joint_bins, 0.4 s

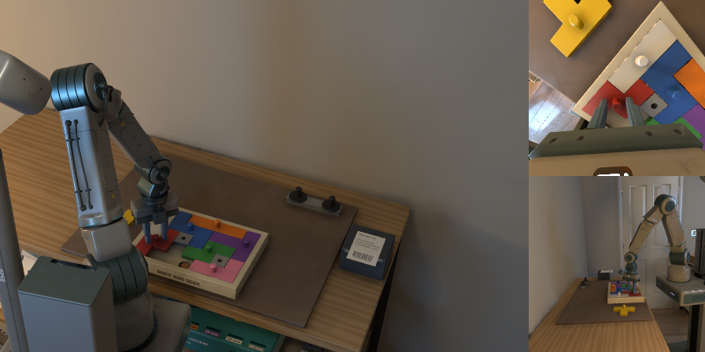R joints -42 29 -41 135 42 29 -71, 407 37 71, 0 0 -100, 61 -79 0, 33. Torso joints 539. Base. Camera -980 -472 1363, 79 14 -59, 21 -98 6

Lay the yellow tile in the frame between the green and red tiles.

112 123 112 125 118 139 140 76 128 128 128 128
